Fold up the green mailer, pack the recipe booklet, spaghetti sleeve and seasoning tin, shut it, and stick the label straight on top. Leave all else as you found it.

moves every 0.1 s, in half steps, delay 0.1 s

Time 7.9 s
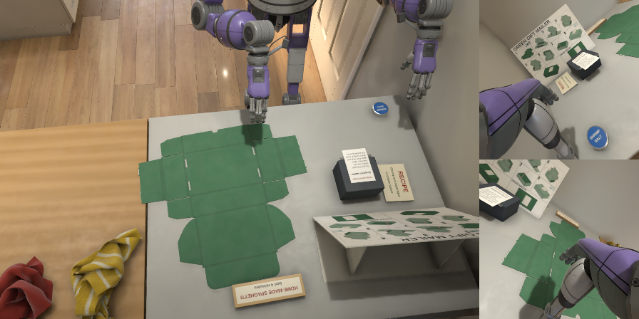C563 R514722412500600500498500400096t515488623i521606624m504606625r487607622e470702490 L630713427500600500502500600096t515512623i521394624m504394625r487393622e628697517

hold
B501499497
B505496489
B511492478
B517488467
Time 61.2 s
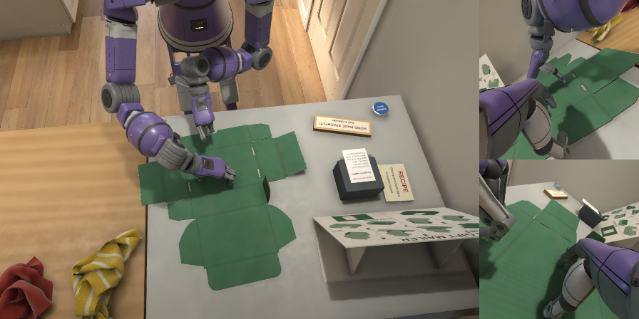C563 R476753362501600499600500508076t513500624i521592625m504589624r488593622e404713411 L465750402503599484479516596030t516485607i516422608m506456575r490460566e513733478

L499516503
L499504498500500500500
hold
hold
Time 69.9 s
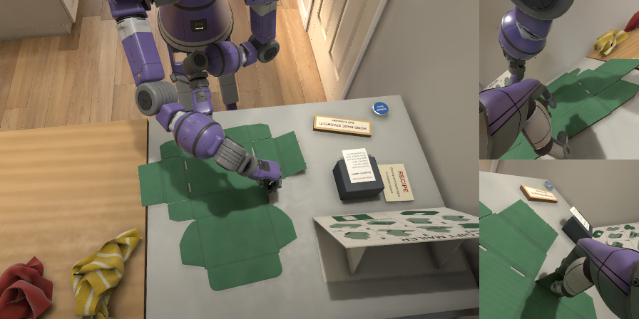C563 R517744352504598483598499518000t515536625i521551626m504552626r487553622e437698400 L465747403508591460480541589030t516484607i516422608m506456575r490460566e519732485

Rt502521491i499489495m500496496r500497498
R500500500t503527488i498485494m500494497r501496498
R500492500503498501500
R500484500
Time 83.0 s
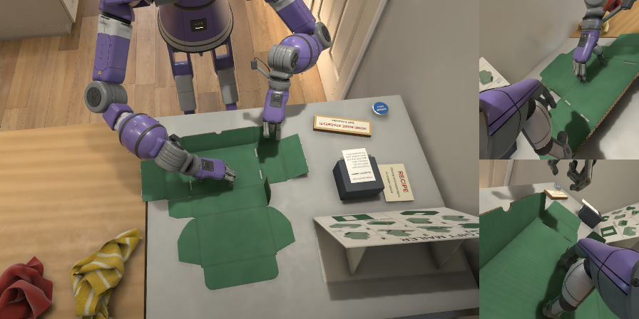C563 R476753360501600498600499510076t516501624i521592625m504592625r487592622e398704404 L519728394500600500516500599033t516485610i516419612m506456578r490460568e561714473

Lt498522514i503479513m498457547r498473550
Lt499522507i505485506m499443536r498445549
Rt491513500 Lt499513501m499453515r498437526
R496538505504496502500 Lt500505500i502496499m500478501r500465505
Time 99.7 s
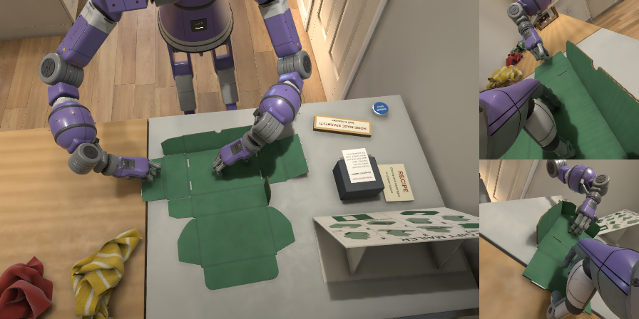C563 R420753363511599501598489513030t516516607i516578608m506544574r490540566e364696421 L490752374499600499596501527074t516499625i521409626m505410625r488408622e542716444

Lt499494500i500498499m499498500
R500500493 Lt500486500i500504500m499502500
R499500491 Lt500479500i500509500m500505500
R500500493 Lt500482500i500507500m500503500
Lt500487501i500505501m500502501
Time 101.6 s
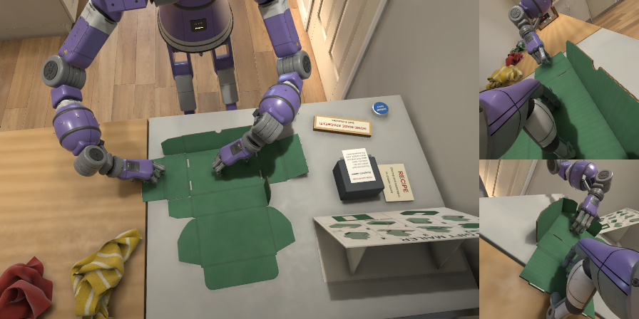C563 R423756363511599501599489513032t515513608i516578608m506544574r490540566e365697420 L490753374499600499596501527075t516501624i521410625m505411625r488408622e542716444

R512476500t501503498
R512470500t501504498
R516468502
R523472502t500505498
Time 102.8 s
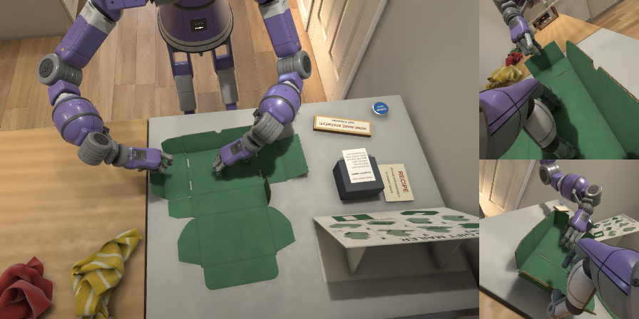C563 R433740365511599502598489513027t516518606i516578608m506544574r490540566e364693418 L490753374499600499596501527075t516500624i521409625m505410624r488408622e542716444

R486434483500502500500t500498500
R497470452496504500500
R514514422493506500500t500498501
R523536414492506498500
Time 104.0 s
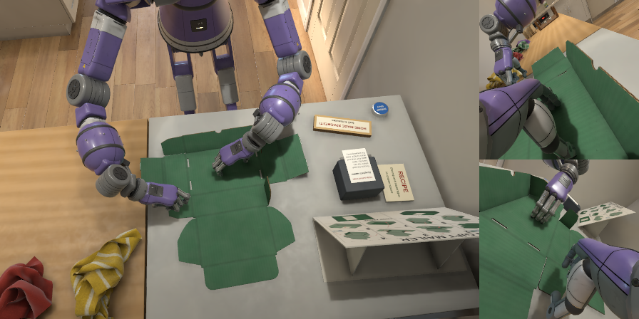C563 R445751337512599488599489505030t516515607i516578608m506544574r490540566e387698404 L490753374499600499596501527075t516500624i521409625m505410624r488408622e542716444

hold
hold
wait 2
R502504496
hold
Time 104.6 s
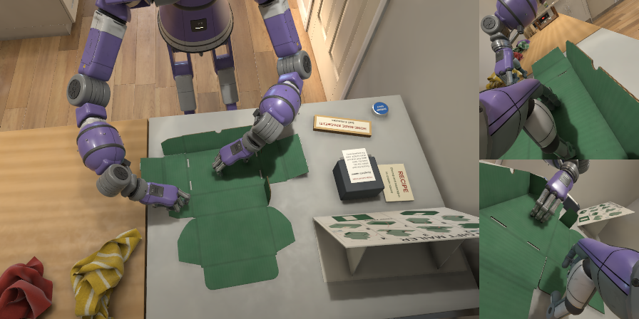C563 R445752337512598487599488504030t516515607i516578608m506544574r490540566e386698404 L490753374499600499596501527075t516500624i521409625m505410624r488408622e542716444

hold
hold
R501516497
R502528499
R502530499
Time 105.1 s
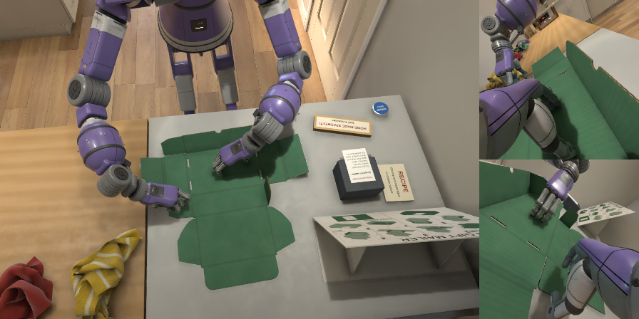C563 R445754337512598487599488504030t516515607i516578608m506544574r490540566e387699405 L490753374499600499596501527075t516500624i521409625m505410624r488408622e542716444

R503522498
R506514498
R511508498
R514506500
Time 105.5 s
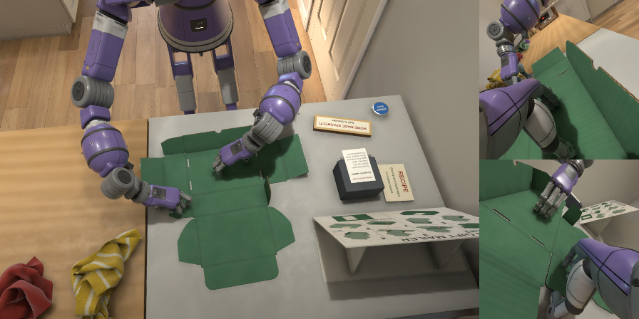C563 R446757337512598487599488504030t516515607i516578608m506544574r490540566e389700405 L490753374499600499596501527075t516500624i521409625m505410624r488408622e542716444

R514504500
R512498500
R510492501
R509486499t501503499
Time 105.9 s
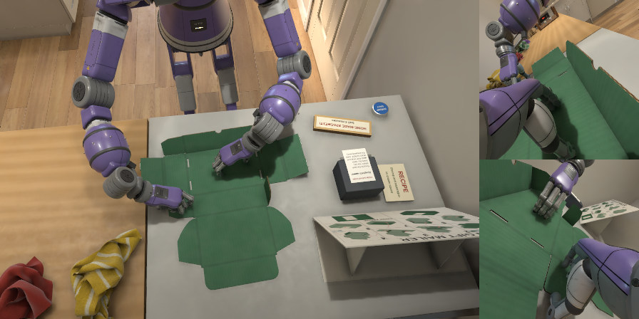C563 R447756337511598487599489504033t515513608i516578608m506544574r490540566e389700405 L490753374499600499596501527075t516500624i521410625m505411624r488408622e542716444

R510480501t501503498
R514474500t501504498
R517470501
R520470501t501504497
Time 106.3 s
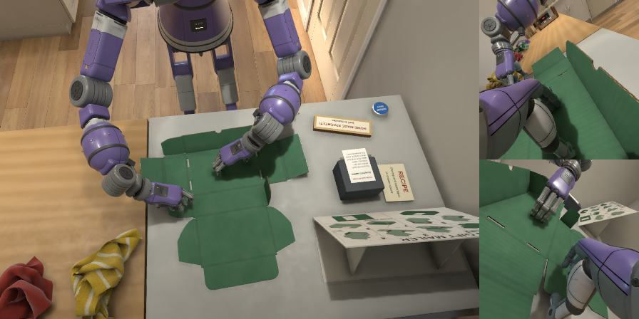C563 R448752337511598487599489504032t515513608i516578608m506544574r490540566e387699404 L490753374499600499596501527075t516500624i521410625m505411624r488408622e542716444

R524470501t502505497
R527476502
R531478504
R535480506
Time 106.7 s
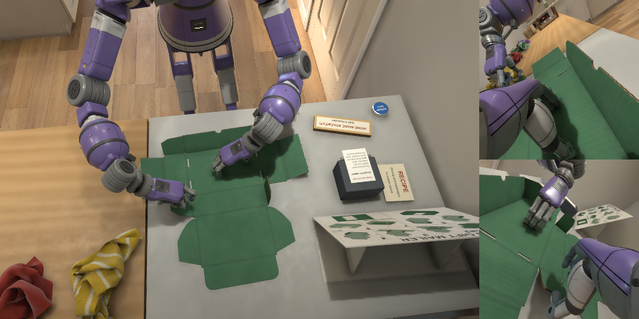C563 R450745337511598486599489504030t516516607i516578608m506544574r490540566e387697403 L490753374499600499596501527075t516500624i521410625m505411624r488408622e542716444

R537482505
R518482498
R492486488t500499500
R462510482t500497501
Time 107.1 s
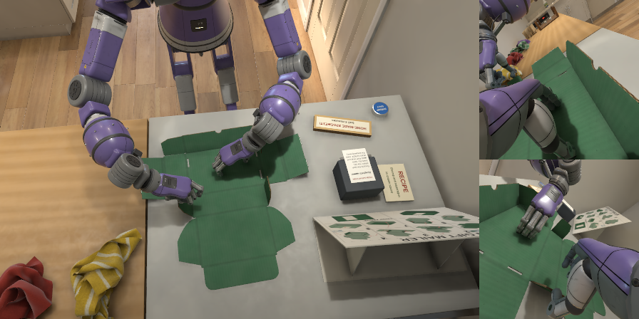C563 R456740339512598487599489505027t517519606i516578608m506544574r490540566e388696402 L490753374499600499596501527075t516500624i521409625m505410624r488408622e542716444

R444546484t499497501
R455578489
R480588494
R514564500t500499500
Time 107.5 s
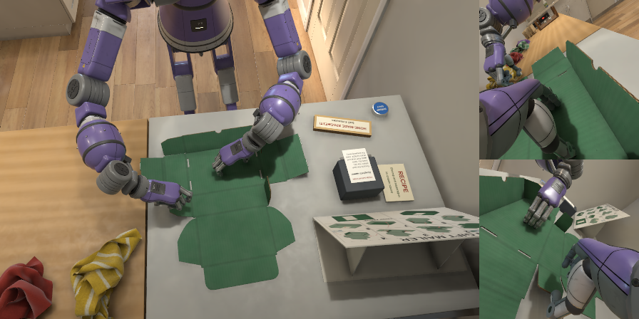C563 R446750336512598487599488504030t516516607i516578608m506544574r490540566e389699404 L490753374499600499596501527075t516500624i521409625m505410624r488408622e542716444

R540526503
R543486503e506496494
R535460503
R535448503
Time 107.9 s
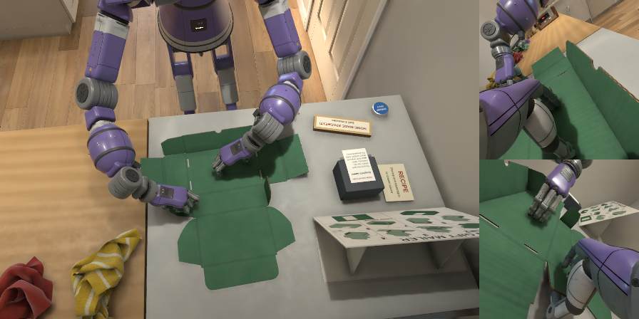C563 R453753337512598487599489504030t516516607i516578608m506544574r490540566e390699403 L490753374499600499596501527075t516500624i521409625m505410624r488408622e542716444

R551448505
R565464508
R576482511
R571506511
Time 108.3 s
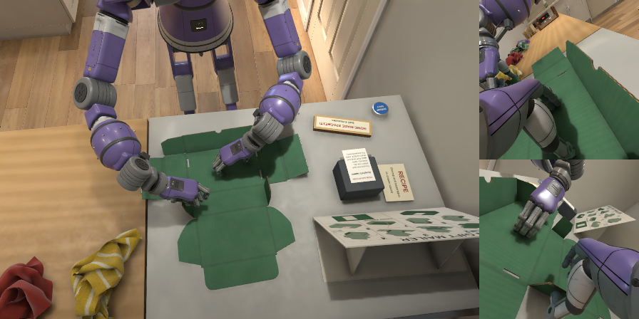C563 R462744339512598487599489504031t516515607i516578608m506544574r490540566e393698401 L490753374499600499596501527075t516500624i521409625m505410624r488408622e542716444

R562524508
R549538506
R535542503
R523538502
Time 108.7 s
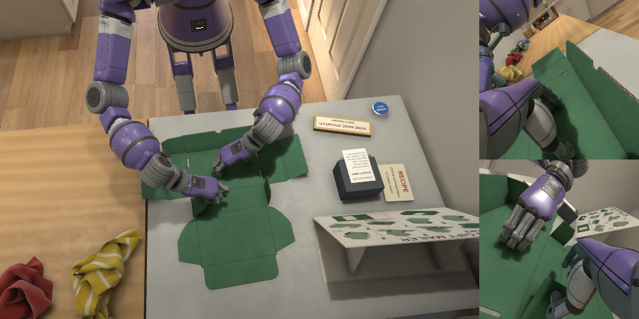C563 R477748341512598487599489504031t516515607i516578608m506544574r490540566e403701400 L490753374499600499596501527075t516500624i521409625m505410624r488408622e542716444

R514534500
R509526499
R505520497t499500500
hold
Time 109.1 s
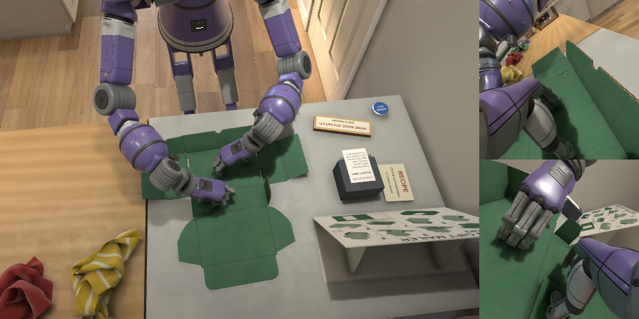C563 R479753341512598487599489504030t516515607i516578608m506544574r490540566e405702401 L490753374499600499596501527075t516500624i521409625m505410624r488408622e542716444

R501502497
R492484495
R484464494
R475454490
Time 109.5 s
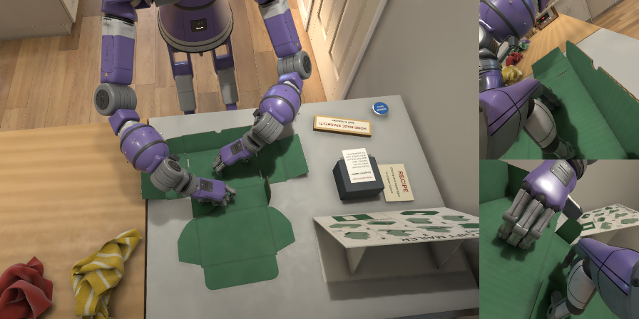C563 R479753341512598487599489504030t515515607i516578608m506544574r490540566e405702401 L490753374499600499596501527075t516500624i521409625m505410624r488408622e542716444

R467458490t501500500e465480494
R462470489
R462480489
R463490491
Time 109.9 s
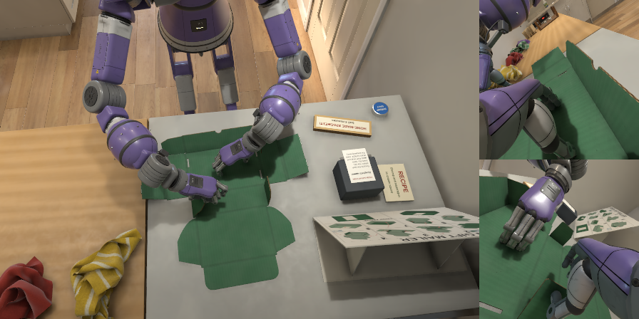C563 R471743340512598487599489504030t516515607i516578608m506544574r490540566e397698400 L490753374499600499596501527075t516500624i521409625m505410624r488408622e542716444

R466488491
R469460492
R469428496
R465432523
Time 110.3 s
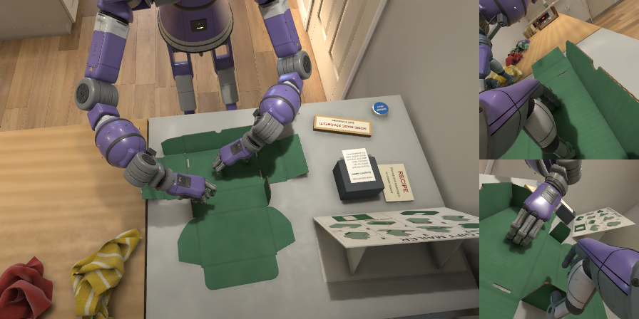C563 R465739339512598487599488504030t516515607i516578608m506544574r490540566e393697400 L490753374499600499596501527075t516500624i521409625m505410624r488408622e542716444

R460462549
R471486540
hold
R501504497
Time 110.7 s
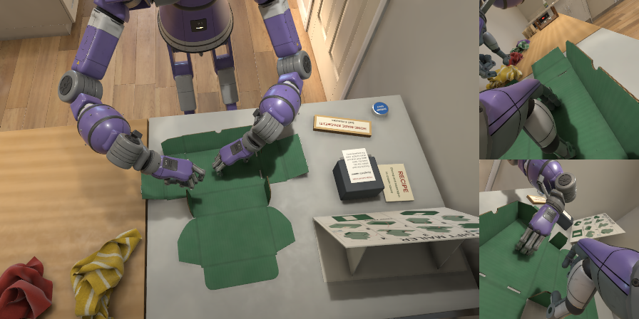C563 R457728347512598486599488504030t516515607i516578608m506544574r490540566e382694404 L490753374499600499596501527075t516500624i521409625m504410624r488408622e542716444

hold
hold
Rt501498504i500503506m500500505r500500501
Rt503492512i501512514m499501521r500499513
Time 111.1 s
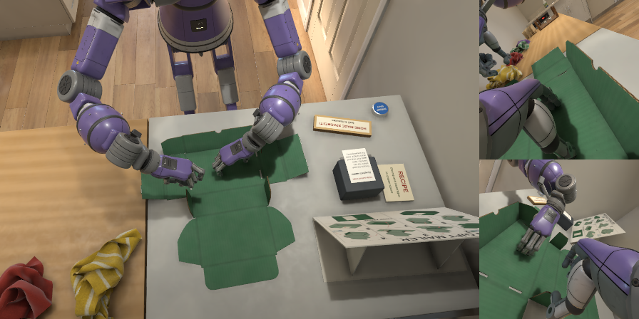C563 R457728347512598487599488504031t516515607i516578608m506543574r490540566e382694404 L490753374499600499596501527075t516500624i521409625m505410624r488408622e542716444

Rt500483516i502521516m498522542r499507537
Rt497477511i504522509m498555543r497544552
Rt499483504i505512502m499553527r498561540
R501502497t499490499i503505499m500537507r499551516
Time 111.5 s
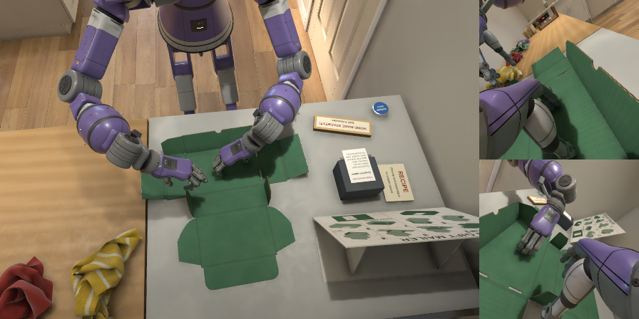C563 R458728347512598487599488504091t516492624i520605624m504589626r488578622e382694404 L490753374499600499596501527075t516500624i521409625m505410624r488408622e542716444

Rm500517500r500527500
Rr500512498
hold
hold
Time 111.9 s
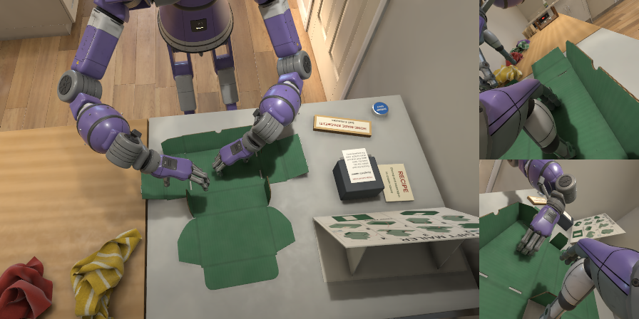C563 R458728347512598487599488504096t515488623i521606624m504606626r488605622e382694404 L490753374499600499596501527075t516500624i521409625m505410624r488408622e542716444

hold
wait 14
R493504514503516501500t500510502i500490502m500495500r500495500
R483504532506532501500t500516502i500484502m500489500r500490500
R478504540506538501500t500515501i500485501m500489500r500489500
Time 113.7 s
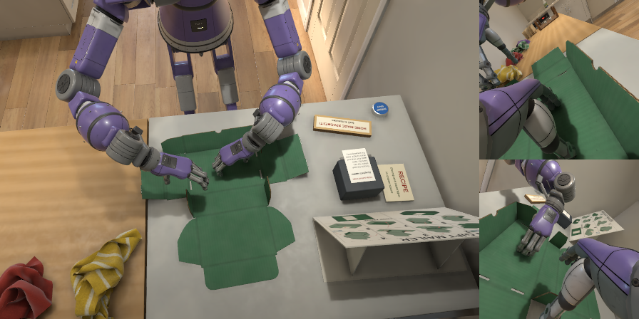C563 R456729349511599487599489496093t515493624i521600625m504603626r488603622e380695405 L490753374499600499596501527075t516500624i521409625m505410624r488408622e542716444

R479502542506536501500t500511500i500489500m500489500r500489500e449492535
R481502541507536500500t499510500i500490500m500488500r500489500
R479504542508538502500t499505500i500496500m500488500r500489500
R479504542508538502500t500504500i500496500m500495500r500491500
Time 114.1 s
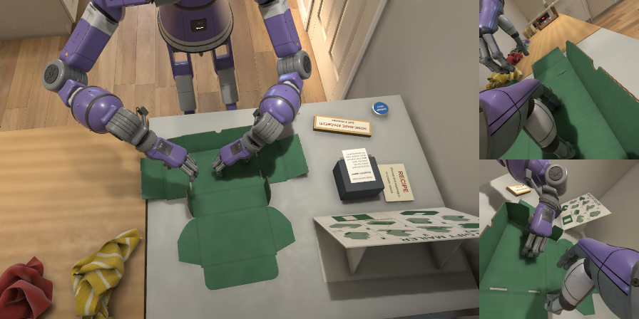C563 R452729359506599489595490469061t515509625i521584626m504587626r488588622e369694413 L490753374499600499596501527075t516500624i521409625m505410624r488408622e542716444

R479504542507536500500t500503500i500497500m500495500r500496500
R480504539507536500500r500497500
R480504539508538502500
R480502539508538502500
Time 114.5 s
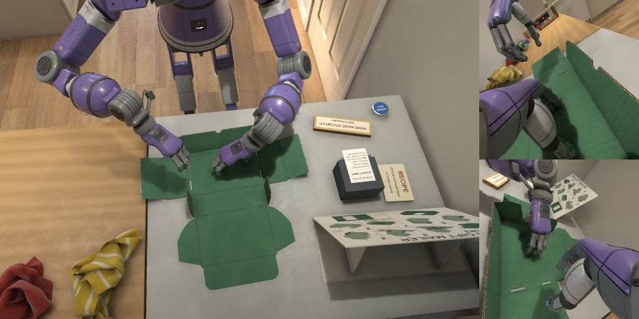C563 R447729368503600492583493444053t515513625i521580626m504581626r488581622e362693421 L490753374499600499596501527075t516500624i521409625m505410624r488408622e542716444

R479504542506536501500t500503499i500497499m500498499
R481504541506536501500t500500499i501500500m500500499
R480504539508536502500i500501500
R480506539508538502500t500499500m500501500
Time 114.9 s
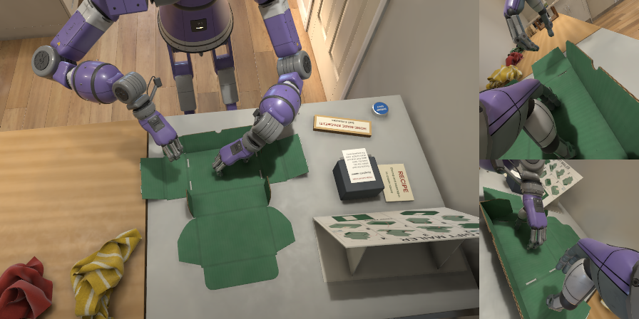C563 R442729379501600497562497422051t515514624i521580625m504580625r488581622e358693428 L490753374499600499596501527075t516500624i521409625m505410624r488408622e542716444

R481516541507534503500
R485542540506522501500
R491570534503510501500
R494592520
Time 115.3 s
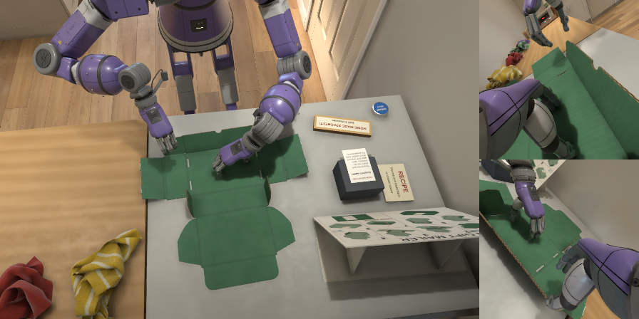C563 R439737388500600500547500412052t515514624i521580625m504580625r488581622e356696435 L490753374499600499596501527075t516500624i521409625m505410624r488408622e542716444

R498598501500500500500t500503500i500497500m500498500r500497500
R503566457493502497500i500499500m500500501
R510526422488506493500t501508500i500496500m500498500e522520486
R516492418490506495500t500501500i500499500m500500501e525512469
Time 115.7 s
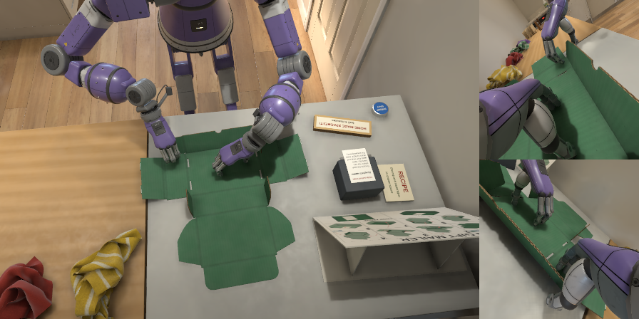C563 R439751384501600497546497411048t515516624i521579625m504580625r488578622e358701439 L490753374499600499596501527075t516500624i521409625m505410624r488408622e542716444

R523480435t500505500i500496500m500498500r500496500
R531476452t500498500i501500500m500498500r500499500
R540480462
R548484471i500501500
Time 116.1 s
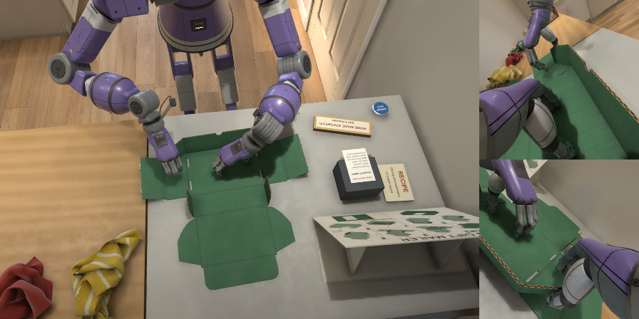C563 R444747371503600493544493410045t515517624i521576626m504578625r488576622e364704432 L490753374499600499596501527075t516500624i521409625m505410624r488408622e542716444

R554488480
R553492490
R547498499
R537502502t501502500
